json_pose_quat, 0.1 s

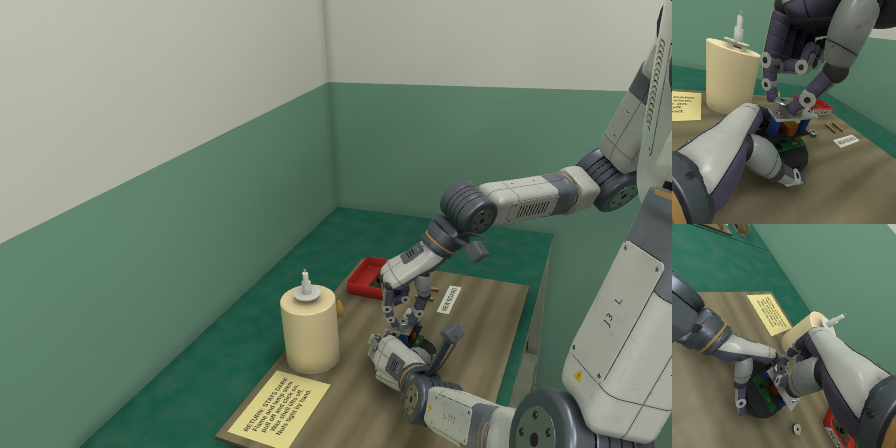R 451 -34 118, 4 3 -100, 85 52 5, 6, tips 15 33 124, 16 63 125, 7 45 63, -10 43 56, -22 41 51. L 446 -64 35, -2 -87 -50, -97 14 -20, 86, tips 16 4 125, 21 -94 126, 4 -100 125, -12 -103 122, -27 -95 107. Base. Camera 181 748 696, 40 -81 -43, -91 -42 -6
{"right": {"position": [0.451, -0.034, 0.118], "rotation": [0.010, 0.488, 0.873, 0.021], "gripper": 0.006, "thumb": [0.015, 0.033, 0.124], "index": [0.016, 0.063, 0.125], "middle": [0.007, 0.045, 0.063], "ring": [-0.010, 0.043, 0.056], "little": [-0.022, 0.041, 0.051]}, "left": {"position": [0.446, -0.064, 0.035], "rotation": [0.315, 0.529, -0.686, 0.388], "gripper": 0.086, "thumb": [0.016, 0.004, 0.125], "index": [0.021, -0.094, 0.126], "middle": [0.004, -0.100, 0.125], "ring": [-0.012, -0.103, 0.122], "little": [-0.027, -0.095, 0.107]}, "base": [0.000, 0.000, 0.000]}

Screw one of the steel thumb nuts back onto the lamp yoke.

{"right": {"gripper": 0.000, "thumb": [0.016, 0.046, 0.120], "index": [0.017, 0.049, 0.121], "ring": [-0.011, 0.043, 0.056]}, "left": {"rotation": [0.316, 0.530, -0.685, 0.388], "gripper": 0.068, "thumb": [0.015, -0.011, 0.127], "index": [0.021, -0.090, 0.127], "middle": [0.004, -0.092, 0.125], "ring": [-0.012, -0.101, 0.122], "little": [-0.028, -0.095, 0.107]}}
